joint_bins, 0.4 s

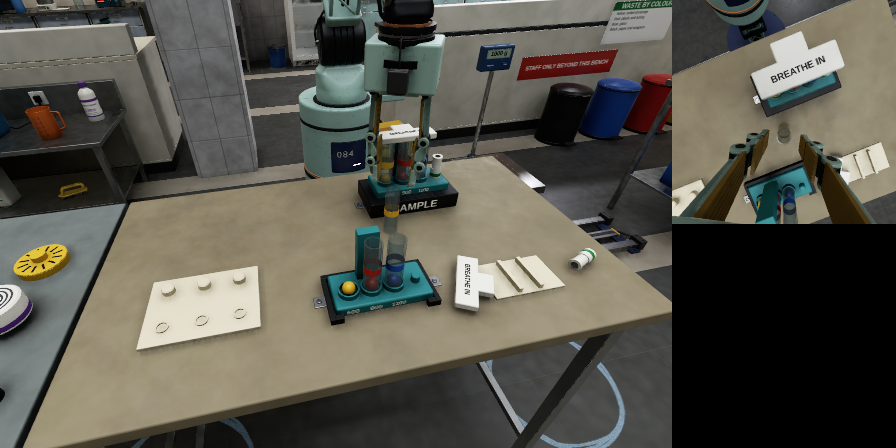R joints 3 24 121 0 35 -153, 641 -29 1015, 0 0 -100, 50 87 0, 60. Torso joints 112. Base. Camera 1230 -269 1369, -77 15 -61, 21 98 -2

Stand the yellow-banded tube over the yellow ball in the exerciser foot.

128 143 135 128 106 128 87 128 128 128 128
